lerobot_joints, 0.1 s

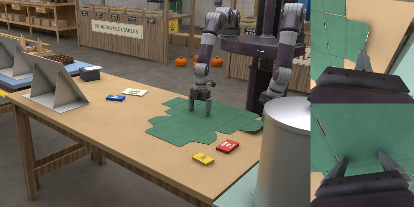R joints -17 79 3 67 0 31 17, 526 -44 15, 0 0 -100, -1 100 0, 93. L joints 20 66 6 85 26 30 -42, 478 286 61, 0 -23 -97, -1 97 -23, 0. Torso joints 790. Base. Camera 1793 866 662, -67 -65 -36, -69 72 0
{"right_j1.pos": -17.2, "right_j2.pos": 78.9, "right_j3.pos": 3.0, "right_j4.pos": 67.0, "right_j5.pos": 0.0, "right_j6.pos": 31.0, "right_j7.pos": 16.7, "right_grip.pos": 99, "left_j1.pos": 19.5, "left_j2.pos": 65.9, "left_j3.pos": 6.1, "left_j4.pos": 85.0, "left_j5.pos": 25.8, "left_j6.pos": 30.2, "left_j7.pos": -42.3, "left_grip.pos": 0, "t1.pos": 789.7, "forward.pos": 0.0, "left.pos": 0.0, "turn_left.pos": 0.0}

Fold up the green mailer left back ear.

{"right_j1.pos": -17.2, "right_j2.pos": 80.5, "right_j3.pos": 3.0, "right_j4.pos": 65.8, "right_j5.pos": 0.0, "right_j6.pos": 30.6, "right_j7.pos": 16.8, "right_grip.pos": 100, "left_j1.pos": 16.7, "left_j2.pos": 70.1, "left_j3.pos": 3.2, "left_j4.pos": 79.5, "left_j5.pos": 13.2, "left_j6.pos": 30.3, "left_j7.pos": -27.9, "left_grip.pos": 0, "t1.pos": 788.9, "forward.pos": 0.0, "left.pos": 0.2, "turn_left.pos": 0.0}
